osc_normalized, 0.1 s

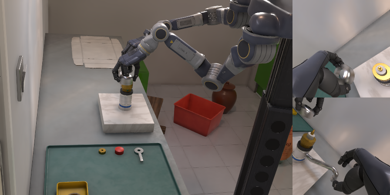R 548 -210 207, 27 21 -94, 74 58 34, 46, tips 15 16 124, 24 77 126, 6 78 126, -10 40 67, -22 40 59. L 531 59 243, 0 0 -100, -95 -30 0, 50, tips 16 -14 124, 24 -80 125, 6 -79 125, -11 -43 56, -22 -42 51. Base. Camera 375 1434 884, 4 -89 -46, -99 -11 11

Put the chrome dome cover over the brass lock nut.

[0.000, 0.000, 0.000, 0.000, 0.000, 0.000, 0.04, 0.000, 0.000, 0.000, 0.000, 0.000, 0.000, 0.000, 0.000, 0.000, 0.000, 0.000, 0.000, 0.000, 0.000, 0.000, 0.005, -0.141, 0.013, 0.000, 0.000, 0.000, 0.26, 0.000, 0.000, 0.000, 0.000, 0.000, 0.000, 0.000, 0.000, 0.000, 0.000, 0.000, 0.000, 0.000, 0.000, 0.000, 0.000, 0.000, 0.000]
